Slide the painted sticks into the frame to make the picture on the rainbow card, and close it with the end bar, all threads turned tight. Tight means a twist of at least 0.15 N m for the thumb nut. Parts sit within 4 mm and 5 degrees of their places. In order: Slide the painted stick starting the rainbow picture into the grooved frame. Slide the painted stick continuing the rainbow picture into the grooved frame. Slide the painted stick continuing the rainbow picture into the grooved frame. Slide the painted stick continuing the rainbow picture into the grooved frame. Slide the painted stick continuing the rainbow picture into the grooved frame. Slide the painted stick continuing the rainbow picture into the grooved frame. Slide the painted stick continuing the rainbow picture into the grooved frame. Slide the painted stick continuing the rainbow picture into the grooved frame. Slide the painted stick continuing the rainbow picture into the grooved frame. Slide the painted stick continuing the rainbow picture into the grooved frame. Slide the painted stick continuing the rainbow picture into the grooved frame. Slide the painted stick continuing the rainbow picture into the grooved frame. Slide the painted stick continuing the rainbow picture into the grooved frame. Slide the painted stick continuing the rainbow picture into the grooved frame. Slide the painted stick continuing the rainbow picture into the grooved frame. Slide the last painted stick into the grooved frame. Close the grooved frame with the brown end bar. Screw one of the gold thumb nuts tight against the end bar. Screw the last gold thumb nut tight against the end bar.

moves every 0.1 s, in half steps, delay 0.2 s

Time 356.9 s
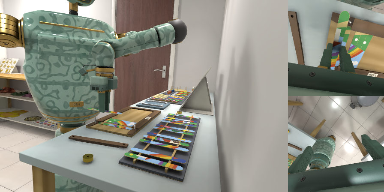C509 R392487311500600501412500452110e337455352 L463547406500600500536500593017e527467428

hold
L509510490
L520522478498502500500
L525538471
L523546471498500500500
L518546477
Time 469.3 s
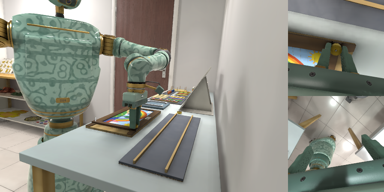C509 R370487325500600501412500452110e315455366 L493559401501600500451500413023e519491467

L500500502500616500500
L500500500500618500500
L500500500500618500500e500508502
L500500500500616500500
L500500500500616500500
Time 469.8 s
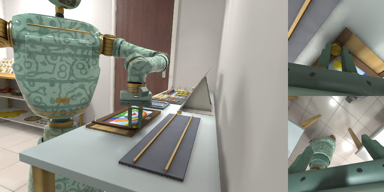C509 R370487325500600501412500452110e315455366 L493559401501600500401501511023e518495468

L500500500500608500500
L500500500500570500500
L500500500500528500500
hold
hold
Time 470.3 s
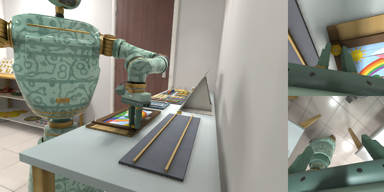C509 R370487325500600501412500452110e315455366 L493559401500600500433500574023e518498468

L500500500500500500510
hold
L500498502500492500500
L500498502500452500500
L500498502500408500500
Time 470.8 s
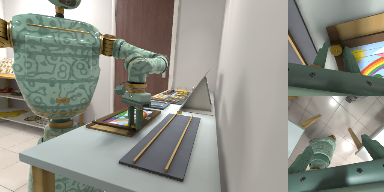C509 R370487325500600501412500452110e315455366 L493559401500600500433500574033e518498468

L500500500500386500500
L500500500500382500500
L500498500500382500500
L500498502500382500500
L500498502500382500500
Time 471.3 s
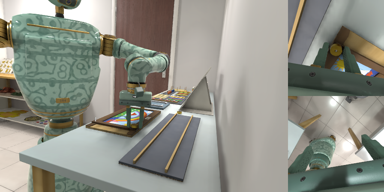C509 R370487325500600501412500452110e315455366 L493559401500600500401500487033e519495468

L500500502500382500500
L500500500500382500500e503480497
L500498500500380500500
L498498501500380500500
L498500501500382500500
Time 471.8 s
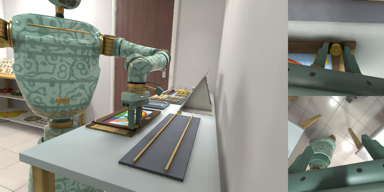C509 R370487325500600501412500452110e315455366 L493559401500600500464500407033e519490467

L500498500500382500500
L500498500500382500500
L500498502500382500500
L500498502500382502500
L500500502500382502500
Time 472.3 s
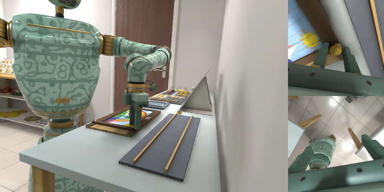C509 R370487325500600501412500452110e315455366 L493559400501600500565499424033e519487466

L500500500500382500500
L500500502502382500500e500480492
L500498500500382500500
L500498500500382500500
L498498500500390500500
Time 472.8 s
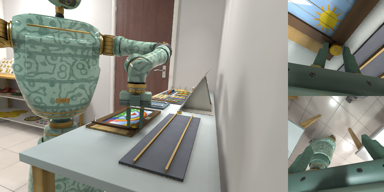C509 R370487325500600501412500452110e315455366 L493559401501600500598499520033e520483465

L500498502500428500500
hold
hold
hold
L498500500500500502483
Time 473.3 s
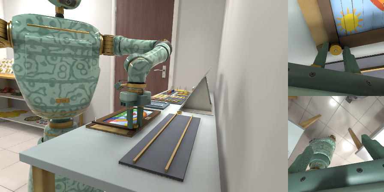C509 R370487325500600501412500452110e315455366 L493559401501600500574500567033e519481464

hold
L500500500500500500500
hold
L500500500500526500500
L500500500500572500490
L500500500500606500500
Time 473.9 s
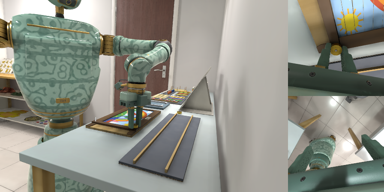C509 R370487325500600501412500452110e315455366 L493559401500600500574500567023e519481464

L500500500500616500500
L500500500498618500500
L500500500498618500500
L500500500500618500500e499508504
L500500500500618500500
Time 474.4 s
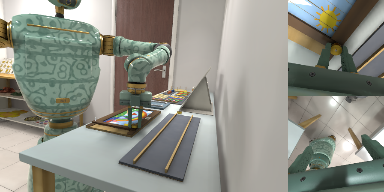C509 R370487325500600501412500452110e315455366 L493559401500600500599500488023e520485465

L500500500500618500500
L500500500500618500500
L500500500500620500500
L500500500498620500500
L500500500498618500500
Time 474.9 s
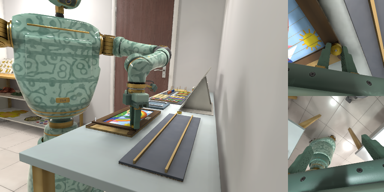C509 R370487325500600501412500452110e315455366 L493559401500600500537500407023e519488466

L500500500500618500500
L500500500500618500500
L500500500500618500500
L500500500500618500500e500508502
L500500500500618500500
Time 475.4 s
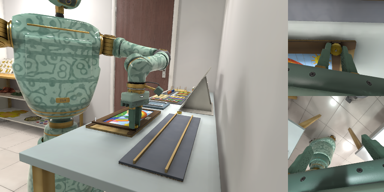C509 R370487325500600501412500452110e315455366 L493559401500600500428501431023e519493467

L500500500500618500500
L500500500500620500500
L500500500500620500500
L500500500500618500500
L500500500500592500500
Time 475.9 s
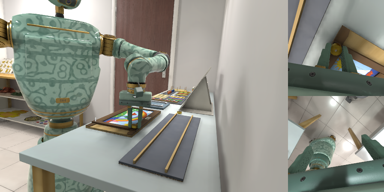C509 R370487325500600501412500452110e315455366 L493559401501600500402501520023e518495468

L500500500500548502500
hold
hold
hold
L500500500500500500510
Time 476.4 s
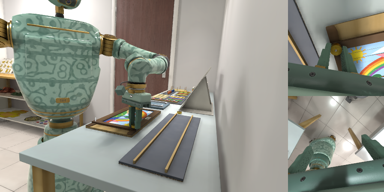C509 R370487325500600501412500452110e315455366 L493559401500600500433500574023e518498468

hold
hold
L498498501
L498498501500474500500
L500498502500428500500
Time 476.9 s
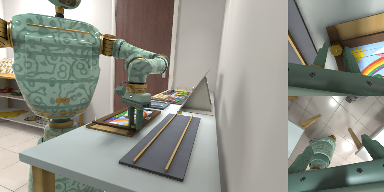C509 R370487325500600501412500452110e315455366 L493559401500600500433500574033e518498468

L500500502500394500500
L500498502500384500500
L500498502500382500500
L500498500500382500500
L500500500500382500500e503480495
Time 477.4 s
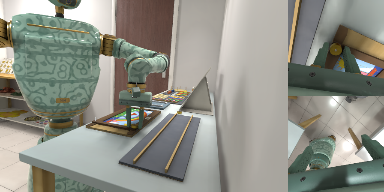C509 R370487325500600501412500452110e315455366 L493559401500600500400500498033e519495468

L500500500500382500500
L500498502500382500500
L500498502500382500500
L500498500500382500500
L500498500500382500500
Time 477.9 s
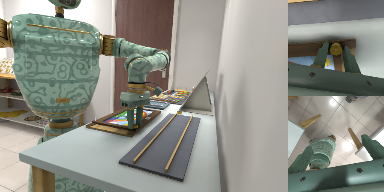C509 R370487325500600501412500452110e315455366 L493559401500600500454500411033e519491467

L500500502502382500500
L500500502500382500500
L500500500500382500500
L500498500500380500500
L500498500500380500500
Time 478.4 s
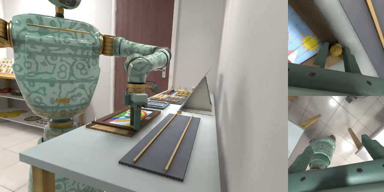C509 R370487325500600501412500452110e315455366 L493559401501600500546499411033e519489466

L498498501500382500500e501480496
L498498501500382502500
L500498502500382502500
L500500502500382500500
L500500500502382500500
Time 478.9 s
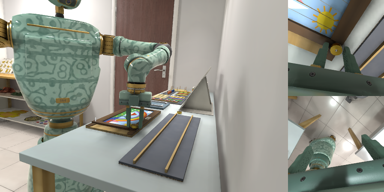C509 R370487325500600501412500452110e315455366 L493559401500600499600500510033e520484465

L500498500500408500500
L500498500500454500500
L500498502500488500500
hold
hold
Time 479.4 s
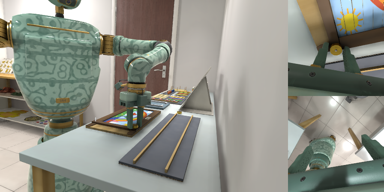C509 R370487325500600501412500452110e315455366 L493559401500600500574500567033e519482464

L500500500500500500483
hold
hold
hold
L500500502500526500500
